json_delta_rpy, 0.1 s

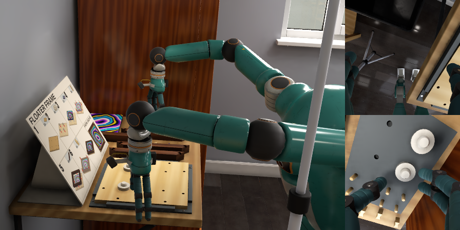R 429 -621 66, 0 0 -100, 16 -99 0, 46, tips 0 -32 146, 12 31 147, -12 31 147. L 640 100 102, 1 1 -100, 0 -100 -1, 126, tips 0 75 145, 12 -74 147, -12 -74 147. Base. Camera 837 1089 736, -25 -90 -36, -97 25 5

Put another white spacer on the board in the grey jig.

{"right": {"position": {"x": -0.9, "y": -0.6, "z": -0.7}}}
